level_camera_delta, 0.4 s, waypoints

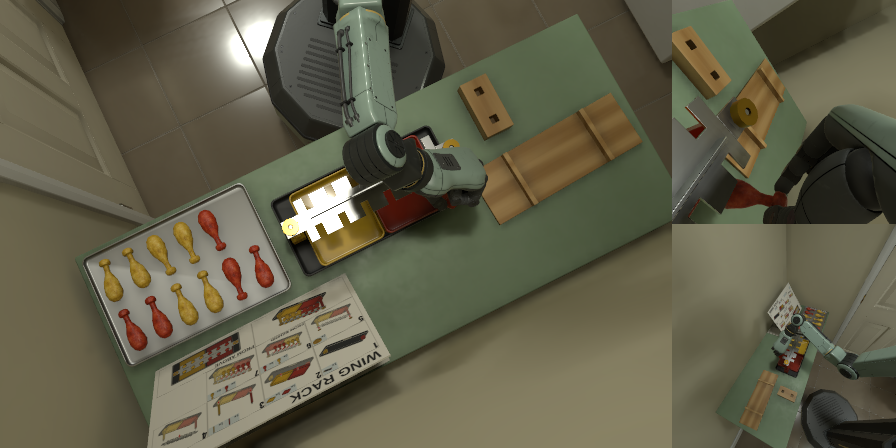R 185 1012 161, 16 91 -39, 92 1 38, 5, tips 20 40 148, 21 73 150, 8 54 76, -13 52 67. Base. Camera 2028, -1 99 12, 100 1 0

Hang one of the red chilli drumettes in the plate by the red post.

R496501510500500500495t502518494i503482493m500499501r500500500 B500500500
